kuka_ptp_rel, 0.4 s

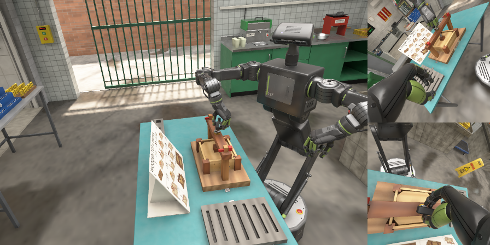R joints 91 29 -80 89 105 -92 -59, 458 -93 254, 18 -30 -94, -49 80 -35, 24, tips 14 26 124, 23 64 125, 6 65 126, -10 41 66, -22 39 59. L joints 81 85 -63 101 118 -80 -43, 403 381 310, 1 0 -100, -50 87 -1, 19, tips 15 -30 125, 24 -64 126, 6 -64 125, -10 -41 66, -22 -39 59. Torso joints 455. Base. Camera 1233 695 903, -50 -71 -49, -80 60 -6

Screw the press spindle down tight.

R: PTP_REL {A1 2.34, A2 4.42, A3 -3.18, A4 6.58, A5 -9.49, A6 9.42, A7 49.50}
R: GRIP(21.8)
R: SET_thumb({thumb_x -0.1, thumb_y -2.3, thumb_z 0.0})
R: SET_index({index_x 0.0, index_y -6.0, index_z 0.1})
R: SET_middle({middle_x 0.5, middle_y 1.7, middle_z 0.1})
L: PTP_REL {A1 0.03, A2 -0.05, A3 0.02, A4 -0.07, A5 -0.01, A6 -0.06, A7 0.01}
L: GRIP(19.3)
